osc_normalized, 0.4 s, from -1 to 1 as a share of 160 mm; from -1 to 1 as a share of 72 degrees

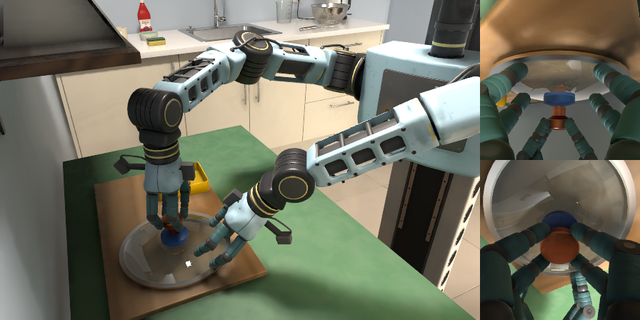R 617 -229 88, 0 0 -100, -76 -65 0, 19, tips 19 -18 130, 19 18 130, -19 18 130, -19 -18 131. L 572 -157 48, 35 -55 -76, 84 54 0, 64, tips 18 41 131, 19 -40 131, -19 -42 131, -19 41 131. Base. Camera 884 266 512, -59 -65 -48, -73 68 -2

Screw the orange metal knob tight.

[0.003, -0.003, 0.001, 0.001, 0.000, -0.019, 0.35, -0.005, -0.073, 0.010, 0.000, 0.063, 0.003, 0.000, 0.056, 0.003, 0.000, -0.067, 0.003, 0.000, 0.000, 0.000, 0.000, 0.000, 0.000, -0.21, 0.000, 0.000, 0.000, 0.000, 0.000, 0.000, 0.000, 0.000, 0.000, 0.000, 0.000, 0.000, 0.000, 0.000, 0.000]
